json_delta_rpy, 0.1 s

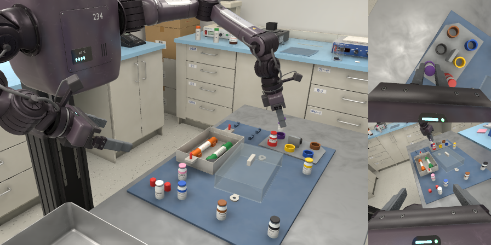R 351 -142 1073, 19 84 -51, 95 -28 -11, 110. L 550 467 924, 31 15 -94, 45 -89 0, 23. Base. Camera 868 -600 1420, -52 74 -43, 82 57 0

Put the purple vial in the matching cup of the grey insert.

{"left": {"position": {"x": 0.1, "y": -0.2, "z": -5.5}, "grip": 0.17}}
